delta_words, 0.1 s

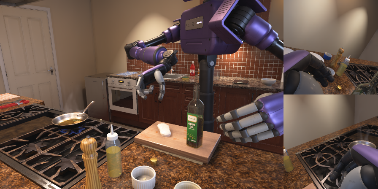R 50 306 1101, 4 75 -66, -100 -1 -7, 39, tips 27 34 216, 27 123 207, 11 76 130, -18 70 115, -37 68 104. L 340 294 735, -65 49 58, 68 2 74, 89, tips 26 -24 218, 37 -140 219, 7 -140 219, -22 -141 212, -48 -144 191. Camera 504, -1 25 97, 100 3 0

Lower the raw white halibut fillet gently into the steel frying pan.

R right 22 down 37 near 27 tipaway 2 ccw 2 close 18t501519489i502489497m500501496r500501496l500500497 L right 0 tipaway 0 open 1t500500500i499499500r500500500l500500500
